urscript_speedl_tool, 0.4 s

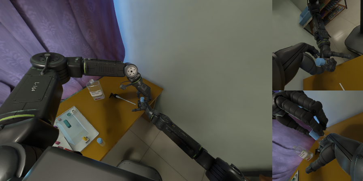R -12 521 344, -99 -1 13, 13 8 99, 28, tips 13 -12 103, 17 30 60, 5 28 57, -9 26 54, -18 32 46. L 39 472 345, -4 99 9, -88 -8 47, 37, tips 13 -15 104, 20 -64 105, 5 -64 105, -8 -34 55, -18 -33 49. Base. Head 14 49. Camera 1399, 0 75 66, 100 0 0

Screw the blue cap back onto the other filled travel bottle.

speedl(in_tool([0.055, 0.029, 0.013, -0.49, 0.27, 0.66]), a=5) # right
rq_move(163) # right
set_thumb([0.000, 0.000, 0.000]) # right
set_index([0.000, 0.000, 0.000]) # right
set_middle([0.000, 0.000, 0.000]) # right
set_ring([0.000, 0.000, 0.000]) # right
set_little([0.000, 0.000, 0.000]) # right
speedl(in_tool([-0.032, 0.015, -0.027, 0.26, -0.45, 0.20]), a=5) # left
rq_move(138) # left
set_thumb([0.000, 0.000, 0.000]) # left
set_index([0.000, 0.000, 0.000]) # left
set_middle([0.000, 0.000, 0.000]) # left
set_ring([0.000, 0.000, 0.000]) # left
set_little([0.000, 0.000, 0.000]) # left
set_base([0.000, 0.000, 0.000])
set_head([0.00, 0.00])
